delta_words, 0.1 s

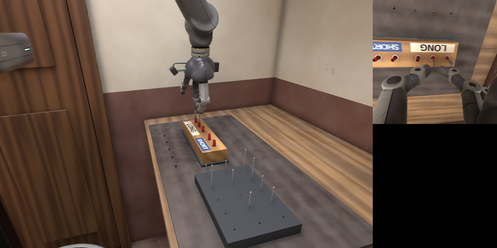R 37 253 751, -3 99 12, -25 -12 96, 13, tips 0 -19 175, 30 121 160, 0 17 178, -30 118 163. Camera 397, -1 40 92, 100 3 0

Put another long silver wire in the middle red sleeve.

R right 1 up 18 near 39 tipaway 0 open 1t500500500i500502498m500500500r500503497
